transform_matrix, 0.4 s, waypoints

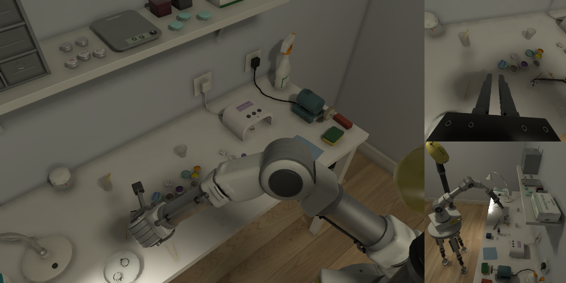R 225 633 77, 64 27 -72, 39 -92 0, 14. Camera -275 372 922, 68 10 -73, 14 -99 -1
matrix: 0.661 0.385 0.644 0.225 0.280 -0.923 0.265 0.633 0.697 0.005 -0.717 0.077; gripper: 0.014

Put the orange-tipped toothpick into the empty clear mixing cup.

matrix: 0.678 0.329 0.657 0.157 0.238 -0.944 0.227 0.690 0.695 0.003 -0.719 0.035
